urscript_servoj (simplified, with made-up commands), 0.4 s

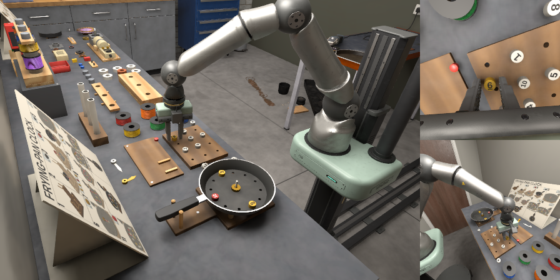R joints 17 36 -14 92 10 53 70, 540 -254 36, 0 0 -100, -97 25 0, 29. Torso joints 452. Camera 915 482 600, -48 -67 -57, -84 54 6
servoj([0.2919, 0.6339, -0.2509, 1.6059, 0.1820, 0.9226, 1.2167])
rq_move(189)
set_torso([0.452])

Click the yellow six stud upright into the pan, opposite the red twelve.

servoj([0.2894, 0.6290, -0.2545, 1.6039, 0.1821, 0.9300, 1.2251])
rq_move(255)
